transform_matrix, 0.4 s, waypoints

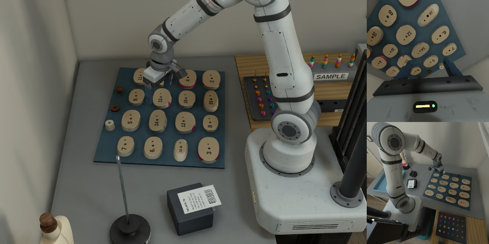R 449 -236 213, 11 -8 -99, 63 78 0, 81. Base. Camera 404 871 1153, -2 -72 -70, -100 4 0
matrix: -0.769 0.630 0.107 0.449 0.625 0.776 -0.082 -0.236 -0.134 0.004 -0.991 0.213; gripper: 0.081
base: 0.000 0.000 0.000

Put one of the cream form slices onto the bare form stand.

matrix: -0.401 0.911 0.098 0.444 0.885 0.413 -0.214 -0.389 -0.235 0.001 -0.972 0.171
